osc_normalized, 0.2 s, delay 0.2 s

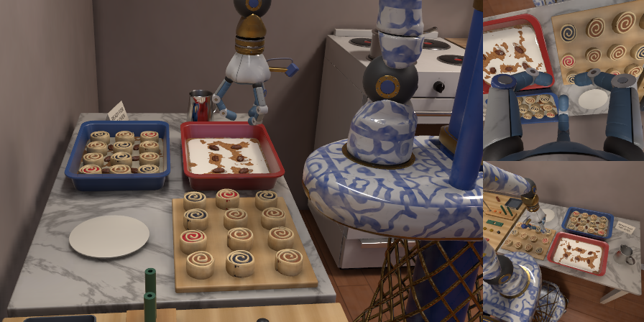R 357 -26 213, 0 -1 -100, 63 78 -1, 38, tips 0 -27 132, 23 13 132, -23 14 133. Base. Camera 539 1087 631, -14 -90 -41, -99 13 5

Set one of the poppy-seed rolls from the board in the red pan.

[0.052, 0.242, 0.142, -0.001, 0.009, 0.055, 0.46, 0.000, 0.000, 0.000, 0.000, 0.000, 0.000, 0.000, 0.000, 0.000, 0.000, 0.000, 0.000]
